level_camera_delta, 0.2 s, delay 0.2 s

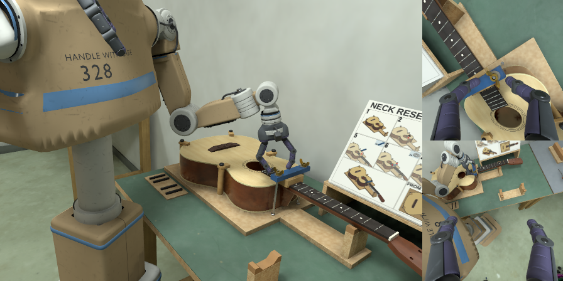R -151 26 514, 48 83 29, 34 13 -93, 126, tips 0 -74 146, 0 74 147. L 229 418 905, 24 97 -6, -97 24 -6, 46, tips 0 32 146, 0 -31 147. Base. Camera 612, 1 35 94, 100 -4 0

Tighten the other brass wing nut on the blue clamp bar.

R500500500 L500504497500501500476t500487500i500512500 B500500500
